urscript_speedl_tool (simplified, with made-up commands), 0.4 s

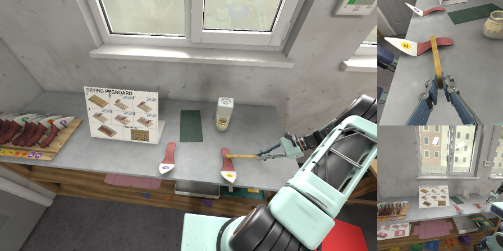R 374 716 412, -74 67 7, 1 -9 100, 13. Base. Head 6 49. Camera 761, 0 75 66, 100 0 0

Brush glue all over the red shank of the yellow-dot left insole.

speedl(in_tool([0.040, 0.001, 0.058, 0.00, -0.01, 0.00]), a=5)
rq_move(238)
set_base([0.000, 0.000, 0.000])
set_head([0.00, 0.00])
